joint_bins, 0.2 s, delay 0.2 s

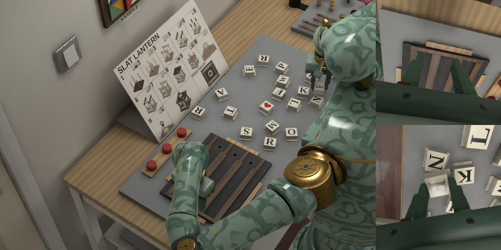R joints 98 85 -117 138 94 -86 -33, 297 -341 78, 1 -1 -100, 90 43 0, 33. L joints 80 70 -84 130 110 -103 2, 368 289 122, 0 0 -100, 100 -1 0, 44. Torso joints 317. Base. Camera -166 949 1457, 41 -50 -76, -81 -58 -5

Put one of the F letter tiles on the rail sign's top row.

130 84 132 116 134 131 171 0 129 128 128 129 129 127 129 101 127 128 128 128
